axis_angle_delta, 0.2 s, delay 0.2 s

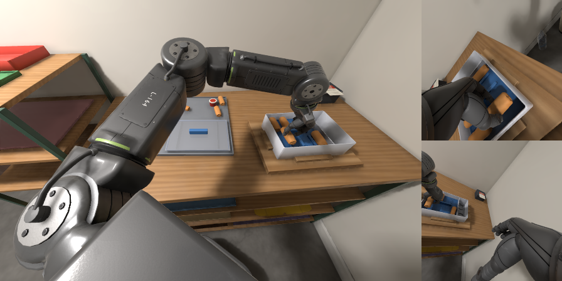R 398 -318 389, 0 0 -100, 100 0 0, 81, tips 13 -10 103, 18 89 104, 3 90 105, -11 90 102, -24 88 86. L 560 -6 112, -5 30 -95, -58 77 28, 14, tips 13 -22 105, 13 -57 105, 6 -38 52, -9 -36 47, -18 -35 43. Base. Head 33 48. Camera 119 41 468, 56 36 -75, 54 -84 0

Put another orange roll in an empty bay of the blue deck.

right position: 0.0 0.0 0.0
left position: -0.2 0.2 -2.7; rotation: 0.57 -0.79 -0.21 0.4; gripper: 0.0; thumb: 0.0 -1.3 -0.3; index: 0.2 1.2 -0.3; middle: 0.0 0.0 0.0; ring: 0.0 -0.1 0.0; little: 0.0 0.0 0.0
base: 0.0 0.0 0.0
